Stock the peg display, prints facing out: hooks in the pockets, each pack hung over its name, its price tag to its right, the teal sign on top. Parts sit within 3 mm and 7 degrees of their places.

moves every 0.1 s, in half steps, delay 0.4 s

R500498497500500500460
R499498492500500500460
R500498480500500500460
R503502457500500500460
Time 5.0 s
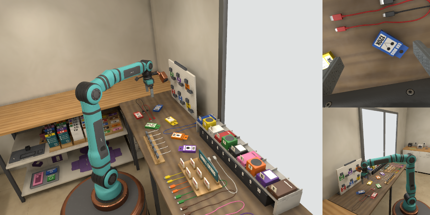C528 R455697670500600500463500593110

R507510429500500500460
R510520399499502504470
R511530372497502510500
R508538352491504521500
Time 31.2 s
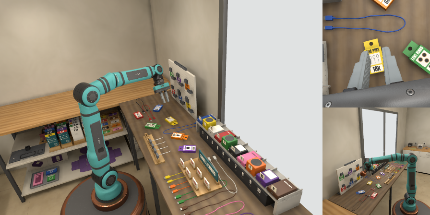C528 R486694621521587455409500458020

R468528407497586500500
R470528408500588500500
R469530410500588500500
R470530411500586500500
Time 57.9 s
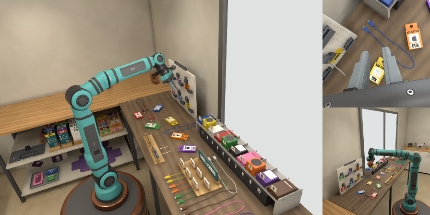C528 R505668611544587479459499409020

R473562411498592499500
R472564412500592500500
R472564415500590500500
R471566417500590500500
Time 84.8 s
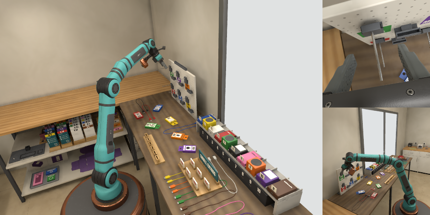C528 R489661719546587516534500406066

R412594421500560503500
R407600415501574506500
R403604410501580506500
R401602408501582508500
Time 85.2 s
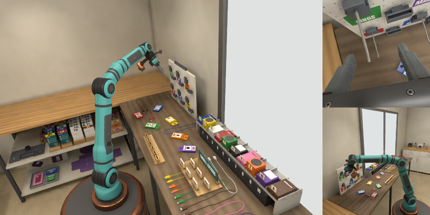C528 R480668713547587512526500403066

R400604407501584508500
R397602408502584507500
R395602406502586507500
R394600408502584507500
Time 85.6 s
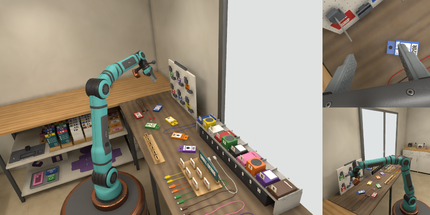C528 R466685700547588494486500401066

R394598408504584505500
R396594412504576505500
R400590417505568504500
R411580426502550504500
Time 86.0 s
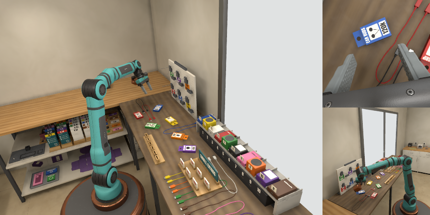C528 R450702685536590475443500418066

R424568438502534501500
R444552454500520503500
R463536469
R481520482
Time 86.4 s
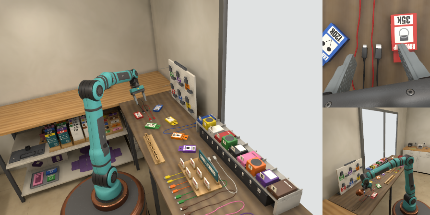C528 R433717672522591465415500448066

hold
R496502495500500500500
hold
hold
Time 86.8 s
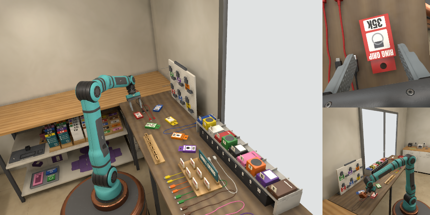C528 R425726665517591463409500458066

hold
R500506497
R501516496
R503534492
